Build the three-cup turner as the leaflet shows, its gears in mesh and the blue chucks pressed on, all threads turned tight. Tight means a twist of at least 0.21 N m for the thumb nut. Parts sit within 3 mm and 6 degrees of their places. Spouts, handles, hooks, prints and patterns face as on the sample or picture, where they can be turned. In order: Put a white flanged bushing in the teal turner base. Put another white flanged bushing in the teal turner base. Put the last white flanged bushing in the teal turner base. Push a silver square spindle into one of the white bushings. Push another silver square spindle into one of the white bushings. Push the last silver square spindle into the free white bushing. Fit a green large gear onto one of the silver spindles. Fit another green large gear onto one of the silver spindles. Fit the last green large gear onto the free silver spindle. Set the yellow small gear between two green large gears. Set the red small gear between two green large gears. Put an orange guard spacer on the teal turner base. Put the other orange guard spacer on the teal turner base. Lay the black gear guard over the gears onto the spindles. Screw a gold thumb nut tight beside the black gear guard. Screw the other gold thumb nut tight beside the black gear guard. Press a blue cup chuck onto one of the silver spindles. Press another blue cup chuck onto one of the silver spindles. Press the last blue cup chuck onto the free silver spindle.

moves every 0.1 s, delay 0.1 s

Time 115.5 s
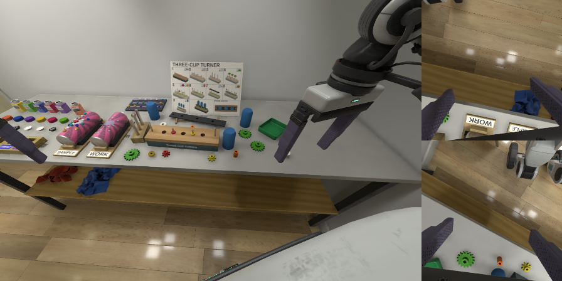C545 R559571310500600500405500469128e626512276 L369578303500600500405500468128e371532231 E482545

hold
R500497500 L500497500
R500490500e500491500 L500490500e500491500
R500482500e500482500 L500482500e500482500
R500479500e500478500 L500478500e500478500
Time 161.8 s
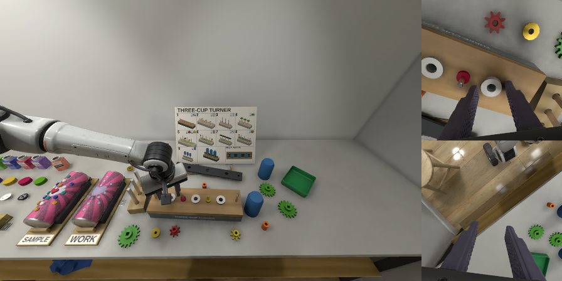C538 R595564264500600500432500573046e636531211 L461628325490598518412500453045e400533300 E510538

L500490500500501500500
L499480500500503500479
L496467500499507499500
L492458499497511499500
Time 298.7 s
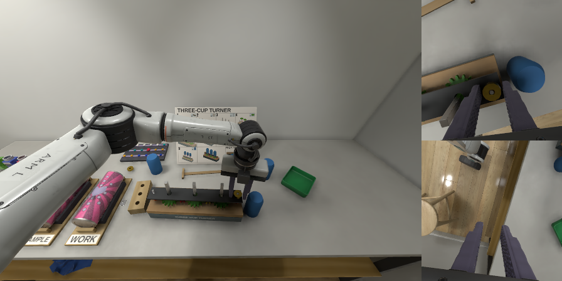C538 R595564264500600500488500599030e636531212 L525618321500600500600500491037e451539311 E510538

L500500500500446500500
L500500500500446500500
L500500500500451500463
L500500500500470500500
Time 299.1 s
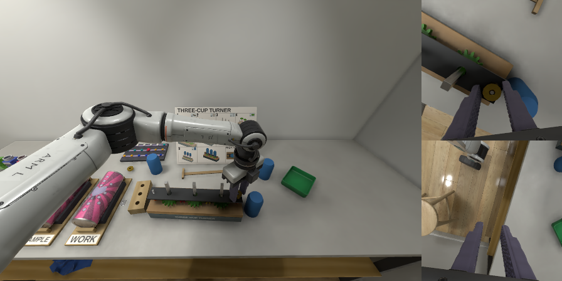C538 R595564264500600500488500599030e636531212 L525618321500600500575500566037e451539311 E510538

L500500500500489500500
hold
hold
hold
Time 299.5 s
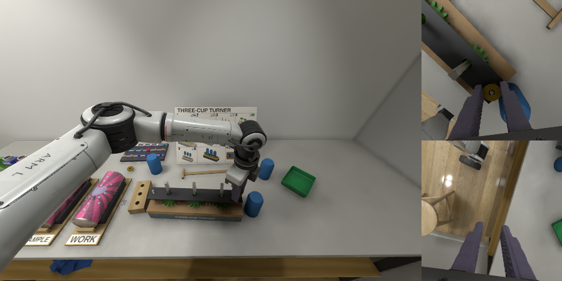C538 R595564264500600500488500599030e636531212 L525619321500600500561500579029e451539311 E510538

L500500500500504500500
L500500500500523500500
L500500500500543500500
L500500500500552500500
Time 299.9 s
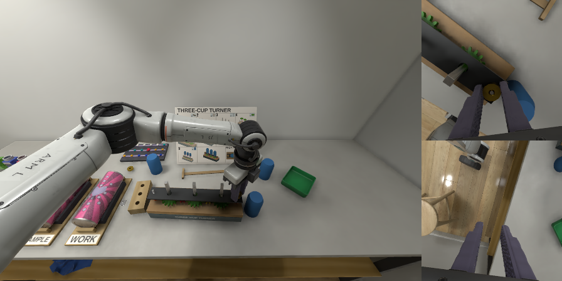C538 R595564264500600500488500599030e636531212 L525619321500600500579500562029e451539311 E510538

L500500500500554500500
L500500500500554500500
L500500500500553500500
L500500500500553500500
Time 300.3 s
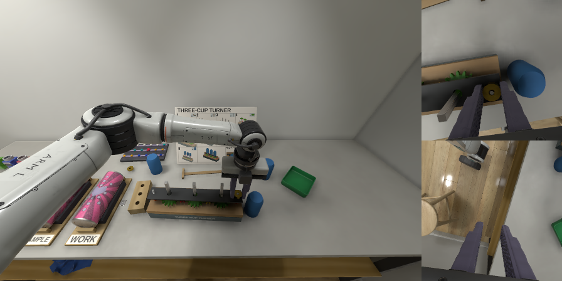C538 R595564264500600500488500599030e636531212 L525619321500600500599500484029e451540311 E510538

L500500500500554500500
L500500500500554501500
L500500500500553501500
L500500500500553500500
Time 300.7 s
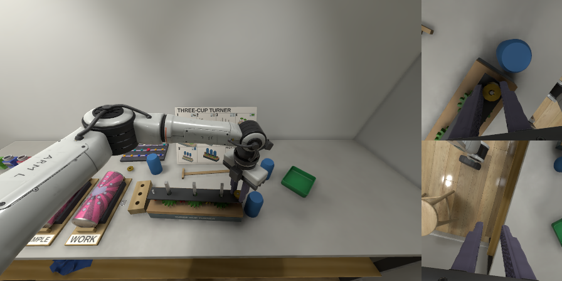C538 R595564264500600500488500599030e636531212 L525619321500600500556500417029e451540311 E510538

L500500500500554500500
L500500500500554500500
L500500500500553500500e501496501
L500500500500553500500
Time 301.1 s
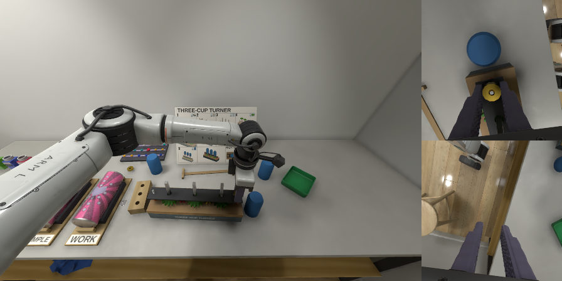C538 R595564264500600500488500599030e636531212 L525619321500600500477500403029e451541311 E510538

L500500500500554500500
L500500500500554500500
L500500500500553500500
L500500500500553500500
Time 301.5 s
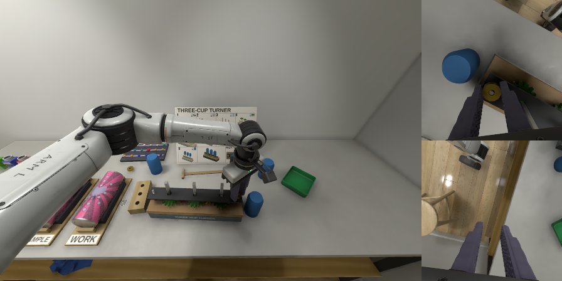C538 R595564264500600500488500599030e636531212 L525619321500600500413500450029e451540311 E510538

L500500499500554500500
L500500499500554500500
L500500499500553500500
L500500500500553500500
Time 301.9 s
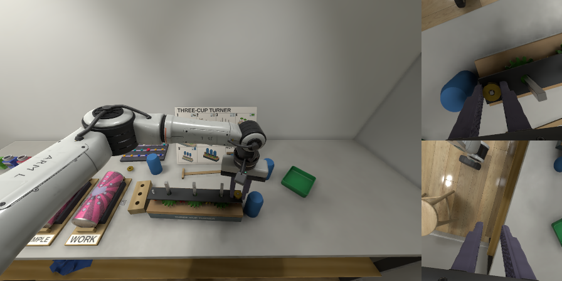C538 R595564264500600500488500599030e636531212 L525619321500600500404500530029e451541311 E510538

L500500500500554500500
L500500500500554500500
L500500500500550500500
L500500500500530500500
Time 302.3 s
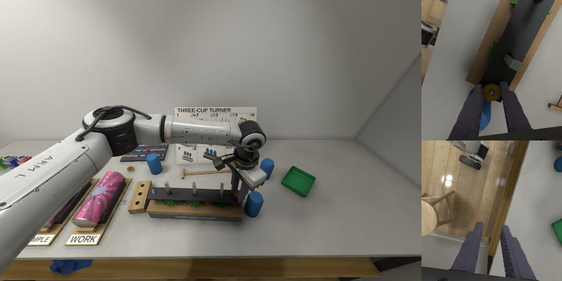C538 R595564264500600500488500599030e636531212 L525619321500600500456500590029e451541311 E510538

L500500500500510500500
hold
hold
L500500500500500500510
L500500500500500500508
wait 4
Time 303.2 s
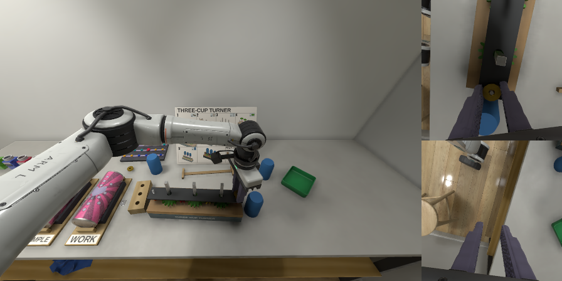C538 R595564264500600500488500599030e636531212 L525619321500600500473500596029e451541311 E510538

hold
hold
L500500500500496500500
L500500500500477500500
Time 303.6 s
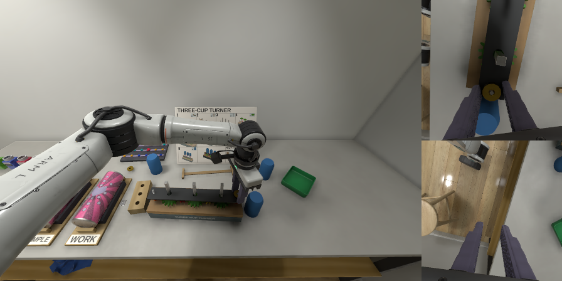C538 R595564264500600500488500599030e636531212 L525619321500600500473500596037e451541311 E510538

L500500500500457500500
L500500499500449500500
L500500499500447500500
L500500500500446500500
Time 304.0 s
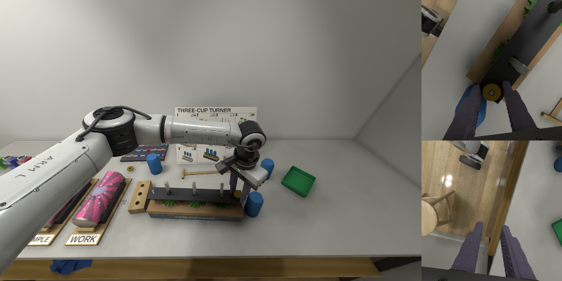C538 R595564264500600500488500599030e636531212 L525619321500600500427500568037e451541311 E510538

L500500500500446500500
L500500500500447500500e500496500
L500500500500447500500
L500500501500447500500
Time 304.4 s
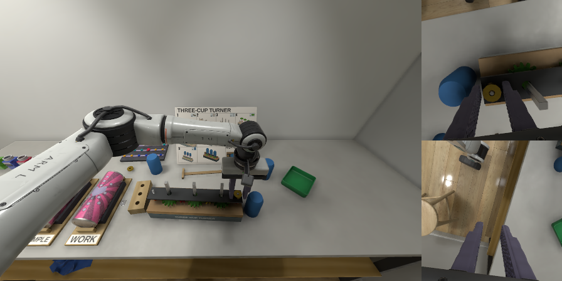C538 R595564264500600500488500599030e636531212 L525619321500600500400500493037e451541311 E510538

L500500500500446500500
L500500500500446500500
L500500500500447500500
L500500500500447499500
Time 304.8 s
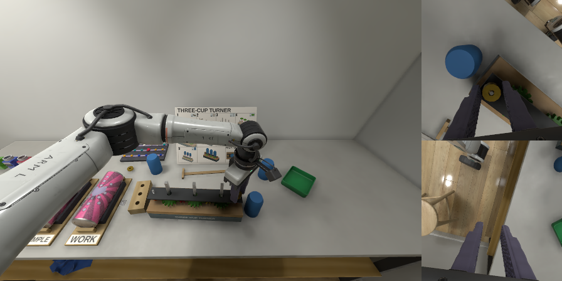C538 R595564264500600500488500599030e636531212 L525619321500600500438500422037e451540311 E510538

L500500500501447499500
L500500500500447500500
L500500500500446500500
L500500500500446500500
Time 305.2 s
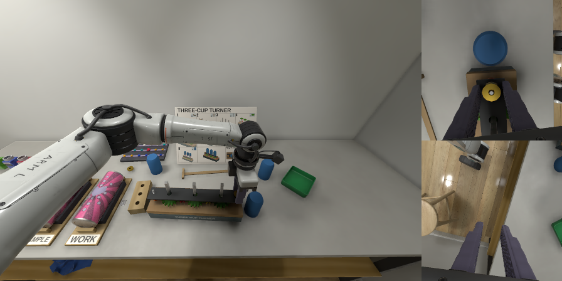C538 R595564264500600500488500599030e636531212 L525619321500600500514500401037e451540311 E510538

L500500500500447500500
L500500500500447500500
L500500500500447500500e501497501
L500500500500446500500
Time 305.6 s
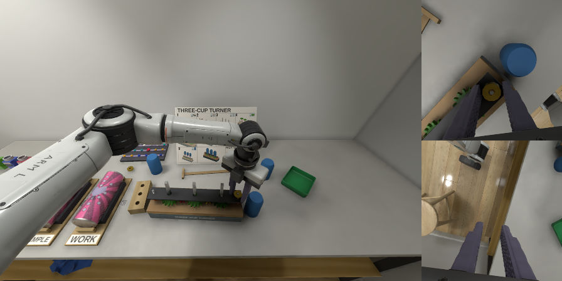C538 R595564264500600500488500599030e636531212 L525619321500600500582500443037e451540311 E510538

L500500500500446500500
L500500500500447500500
L500500500500447500500
L500500500500447500500
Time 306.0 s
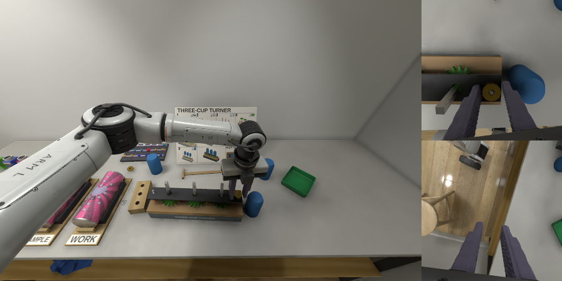C538 R595564264500600500488500599030e636531212 L525619321500600500598500522037e451540311 E510538

L499500500500450500500
L499500500500469500500
L500500500
L501500500500499501500
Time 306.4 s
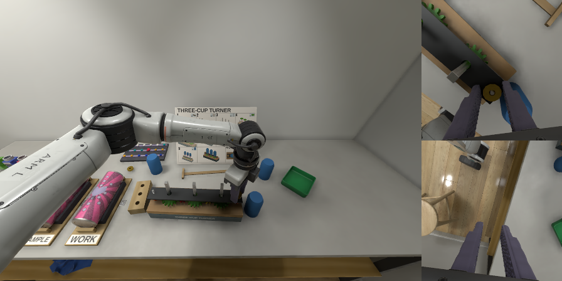C538 R595564264500600500488500599030e636531212 L525619321500600500563500578037e451539311 E510538

L501500500500500501463
L500500500500500500500
hold
hold
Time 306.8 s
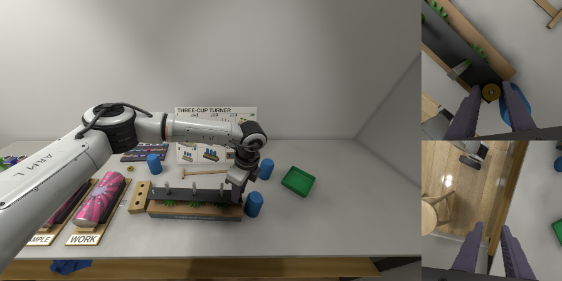C538 R595564264500600500488500599030e636531212 L525619321500600500562500579037e451539311 E510538

hold
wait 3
L500500500500524500500
L500500500500547500500
L500500500500554500500
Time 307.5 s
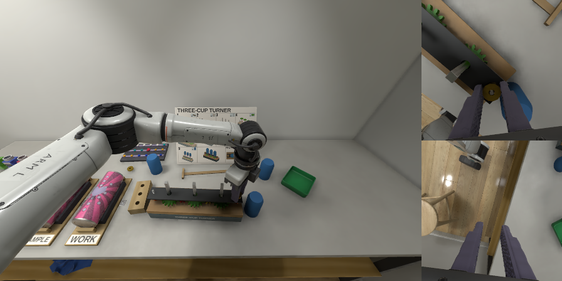C538 R595564264500600500488500599030e636531212 L525619321500600500573500569029e451539311 E510538

L500500500500555500500
L500500500500555500500
L500500500500555500500
L500500500500555500500
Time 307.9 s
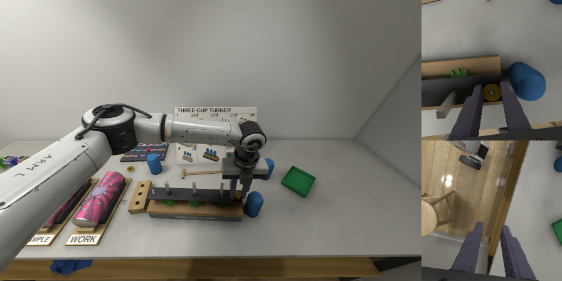C538 R595564264500600500488500599030e636531212 L525619321500600500600500492029e451540311 E510538

L500500500500556500500
L500500500500556500500
L500500500500555501500
L500500500500555501500
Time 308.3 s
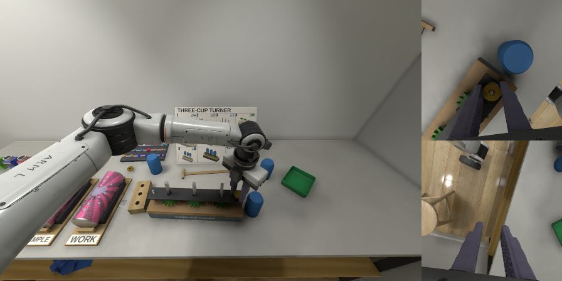C538 R595564264500600500488500599030e636531212 L525619321500600500559500420029e451541311 E510538

L500500500500555500500
L500500500500555500500
L500500500500555500500
L500500500500555500500
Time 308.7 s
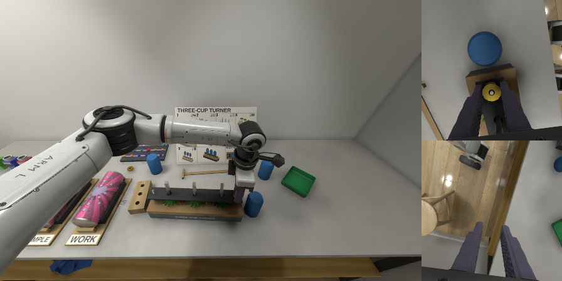C538 R595564264500600500488500599030e636531212 L525619321500600500479500402029e451541311 E510538

L500500500500556500500
L500500499500556500500
L500500499500555500500
L500500499500555500500
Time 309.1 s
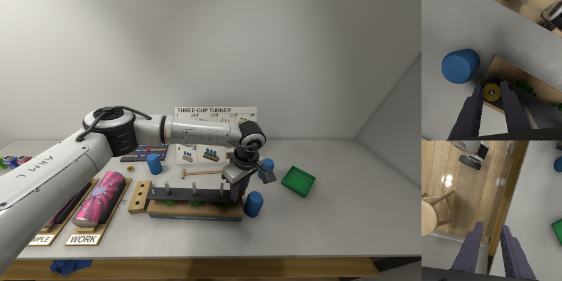C538 R595564264500600500488500599030e636531212 L525619321500600500413500451029e451541311 E510538

L500500499500554500500
L500500499500546500500
L500500499500537500500
L500500499500533500500
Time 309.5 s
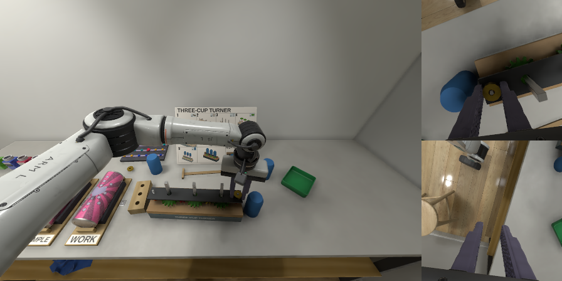C538 R595564264500600500488500599030e636531212 L525619321500600500404500527029e451542311 E510538

L500500500500531500500
L500500501500519500500
L500500500500506500500
hold
